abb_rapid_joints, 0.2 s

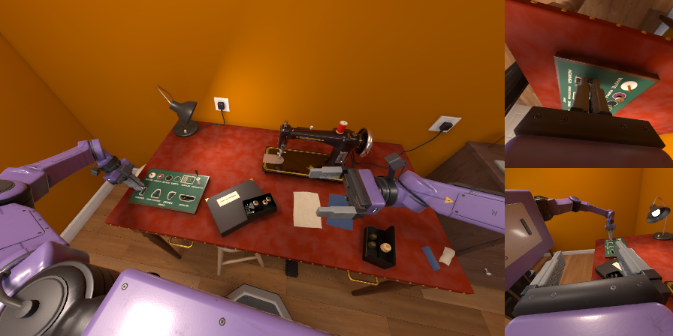R joints 137 54 26 121 49 -67 73, 382 -72 332, -21 97 -7, 98 22 1, 94. L joints 92 79 56 59 105 87 38, 413 600 46, 1 -38 -93, 99 10 -3, 9. Torso joints 734. Base. Camera 124 20 695, 61 16 -78, 26 -97 0
T_ROB_R: MoveAbsJ [137.4,53.6,26.2,120.9,48.7,-67.5,73.1], vmax, fine, tool0;
T_ROB_R: g_MoveTo 94.0;
T_ROB_L: MoveAbsJ [91.6,79.0,55.7,58.7,104.6,86.9,37.9], vmax, fine, tool0;
T_ROB_L: g_MoveTo 8.8;
Set_torso [734.0];
Set_base [0.0,0.0,0.0];

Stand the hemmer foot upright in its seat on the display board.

T_ROB_L: MoveAbsJ [90.9,79.4,55.8,59.4,105.6,84.8,37.1], vmax, fine, tool0;
T_ROB_L: g_MoveTo 0.0;
Set_base [0.1,0.0,0.0];
